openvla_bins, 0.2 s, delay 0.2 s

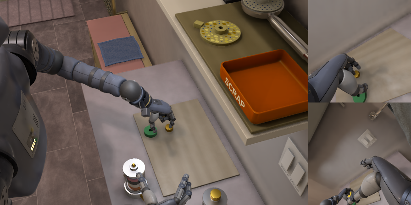R 22 190 921, 0 -61 79, 100 8 6, 96, tips 15 -12 123, 21 106 124, 4 106 125, -13 107 122, -28 104 102. L 32 94 1384, 5 78 62, -94 26 -24, 31, tips 15 -15 124, 15 -78 126, 6 -44 74, -10 -41 65, -22 -39 59. Camera 1140, -2 -70 -72

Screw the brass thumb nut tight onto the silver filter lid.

128 128 128 128 128 128 255 128 128 128 128 128 128 128 128 128 128 128 128 128 128 128 135 124 140 135 126 128 80 128 128 128 128 128 128 128 128 128 128 128 128 128 128 128
